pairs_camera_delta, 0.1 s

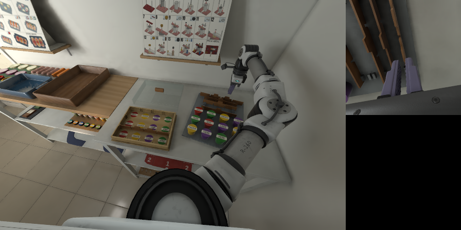R 351 -146 707, 0 65 76, 37 -71 60, 10. Base. Camera 532, 0 -65 -76

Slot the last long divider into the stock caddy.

position x=-1 y=+0 z=+0 rotation rx=+0.0 ry=+0.3 rz=+0.4 grip=+1
